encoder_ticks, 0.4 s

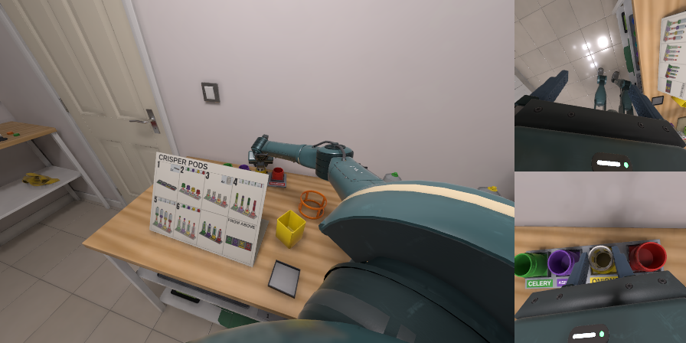R joints 68 50 -80 53 -130 53 59, 633 -550 87, 44 -41 -80, -67 -74 1, 42. L joints 129 42 -111 89 118 -97 43, 473 236 385, 0 0 -100, 0 -100 0, 110. Torso joints 425. Base. Head -41 36. Camera 96 -58 569, 61 -53 -58, -66 -75 0
2826,2621,1141,2651,574,2653,2718,42,3513,2530,787,3056,3386,940,2535,110,425,0,0,2048,1581,2455

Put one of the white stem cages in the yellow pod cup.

2816,2611,1140,2634,571,2637,2720,37,3512,2529,787,3055,3386,940,2535,110,425,0,0,2048,1580,2455
